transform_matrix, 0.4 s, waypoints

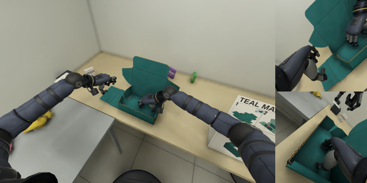R 525 -8 17, 1 0 -100, 31 95 1, 56, tips 12 11 124, 20 83 125, 4 82 125, -13 83 121, -27 85 109. L 571 219 139, 21 -15 -97, -79 55 -26, 28, tips 16 -17 107, 16 -77 107, 6 -43 74, -10 -40 66, -22 -39 59. Base. Head 6 49. Camera 124 8 643, 65 7 -75, 10 -99 0
right matrix: -0.952 0.307 0.010 0.525 0.307 0.952 0.005 -0.008 -0.008 0.008 -1.000 0.017; gripper: 0.056; thumb: 0.012 0.011 0.124; index: 0.020 0.083 0.125; middle: 0.004 0.082 0.125; ring: -0.013 0.083 0.121; little: -0.027 0.085 0.109
left matrix: -0.571 -0.793 0.211 0.571 -0.821 0.552 -0.147 0.219 0.000 -0.257 -0.966 0.139; gripper: 0.028; thumb: 0.016 -0.017 0.107; index: 0.016 -0.077 0.107; middle: 0.006 -0.043 0.074; ring: -0.010 -0.040 0.066; little: -0.022 -0.039 0.059
base: 0.000 0.000 0.000
head: 0.105 0.855

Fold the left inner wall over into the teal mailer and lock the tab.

right matrix: -0.953 0.302 -0.004 0.520 0.302 0.953 0.002 -0.011 0.005 0.001 -1.000 0.000; thumb: 0.015 0.011 0.124; index: 0.021 0.082 0.125; ring: -0.012 0.083 0.121
left matrix: -0.589 -0.787 0.185 0.552 -0.808 0.568 -0.155 0.226 0.017 -0.241 -0.970 0.139; gripper: 0.023; thumb: 0.016 -0.022 0.107; index: 0.016 -0.073 0.108; ring: -0.010 -0.040 0.067; little: -0.021 -0.039 0.059
head: 0.102 0.853
